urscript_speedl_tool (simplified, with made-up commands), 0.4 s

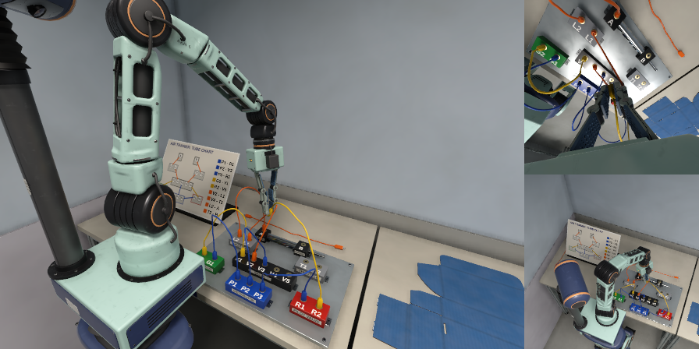R 30 391 669, 10 98 -17, 87 0 49, 12. Base. Camera 617, 1 39 92, 100 -2 0

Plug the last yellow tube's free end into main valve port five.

speedl(in_tool([-0.044, 0.016, -0.017, 0.36, -0.36, 1.12]), a=5)
rq_move(243)
set_base([0.000, 0.000, 0.000])
